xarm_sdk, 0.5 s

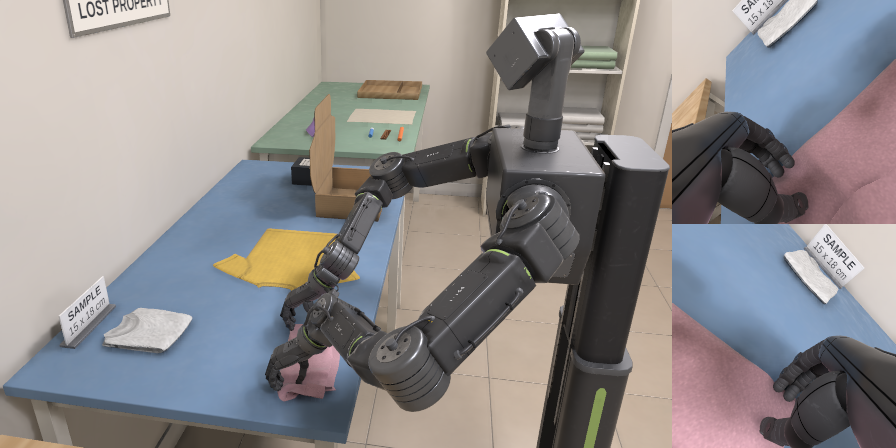R 539 -25 15, 0 0 -100, 100 6 0, 24, tips 12 21 104, 18 58 105, 3 58 106, -10 58 102, -23 60 92. L 515 168 15, 0 0 -100, -100 -6 0, 24, tips 13 -21 104, 17 -58 105, 3 -58 105, -11 -58 102, -23 -60 92. Base. Camera 247 1091 821, 16 -89 -42, -98 -17 -1
right.set_servo_cartesian([539.3, -25.2, 14.5, -179.9, 0.2, 93.5])
right.set_gripper_position(257)
right.move_thumb(12.3, 20.9, 104.4)
right.move_index(17.7, 57.9, 105.2)
right.move_middle(3.3, 57.8, 105.5)
right.move_ring(-10.2, 58.2, 102.0)
right.move_little(-23.1, 59.9, 91.9)
left.set_servo_cartesian([515.3, 168.5, 14.9, 179.9, 0.0, -86.5])
left.set_gripper_position(256)
left.move_thumb(12.7, -21.0, 104.0)
left.move_index(17.5, -58.1, 105.2)
left.move_middle(3.3, -57.8, 104.8)
left.move_ring(-10.6, -58.4, 102.4)
left.move_little(-22.9, -59.6, 91.7)
base.move(0.0, 0.0, 0.0)

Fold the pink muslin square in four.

right.set_servo_cartesian([538.9, -25.3, 9.7, -179.9, 0.2, 93.5])
right.set_gripper_position(260)
right.move_thumb(12.3, 20.6, 105.0)
right.move_index(17.6, 58.2, 105.5)
right.move_middle(3.3, 58.0, 105.6)
right.move_little(-23.1, 60.1, 91.9)
left.set_servo_cartesian([514.9, 167.9, 11.2, 179.9, 0.0, -86.5])
left.set_gripper_position(259)
left.move_thumb(12.9, -21.0, 103.9)
left.move_index(17.3, -58.0, 105.1)
left.move_middle(3.2, -57.8, 104.8)
left.move_ring(-10.5, -58.1, 102.4)
left.move_little(-23.3, -60.0, 91.7)
base.move(0.0, 0.1, 0.0)
